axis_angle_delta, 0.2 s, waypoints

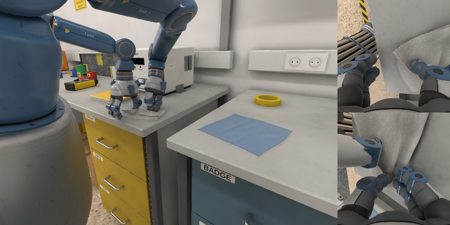R 501 -302 905, -37 17 -91, 83 -39 -41, 0, tips 0 -13 116, 15 9 118, -15 9 118. L 456 -204 908, -8 7 -99, 70 -71 -10, 60, tips 0 42 116, 16 -40 117, -15 -40 118. Camera -198 -318 1135, 93 -7 -35, -9 -100 -4

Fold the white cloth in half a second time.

right position: 0.0 -0.1 -0.2; rotation: -0.26 0.95 -0.17 0.1; gripper: 0.5; thumb: 0.0 -0.1 0.0; index: 0.0 0.6 0.2; middle: -0.1 0.5 0.2
left position: -0.3 0.2 0.1; rotation: 0.77 -0.63 -0.01 0.3; gripper: 6.0; thumb: 0.0 0.1 0.0; index: 0.0 0.0 0.0; middle: 0.0 0.0 0.0
